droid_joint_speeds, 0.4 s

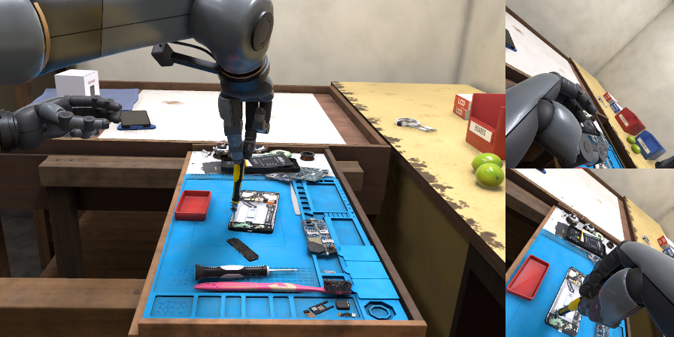R joints 71 53 -60 78 99 -56 -21, 704 -141 130, 2 4 -100, 57 82 5, 4, tips 16 35 123, 24 55 124, 6 56 124, -14 43 56. L joints 122 13 -128 115 -143 100 60, 539 25 150, 89 -45 -6, -46 -89 -5, 42, tips 17 -17 124, 26 -76 124, 6 -75 124, -13 -41 66. Torso joints 497. Camera 451 -746 353, 39 85 -36, 91 -40 3

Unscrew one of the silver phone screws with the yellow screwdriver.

[0.24, -0.61, 0.28, -1.21, 0.43, -0.98, -1.66, 1.00, 0.000, 0.000, 0.000, 0.000, 0.000, 0.000, 0.000, 0.000, 0.000, 0.000, 0.000, 0.000, 0.00, 0.00, 0.00, 0.00, 0.00, 0.01, 0.00, 0.56, 0.000, 0.000, 0.000, 0.000, 0.000, 0.000, 0.000, 0.000, 0.000, 0.000, 0.000, 0.000, 0.000]
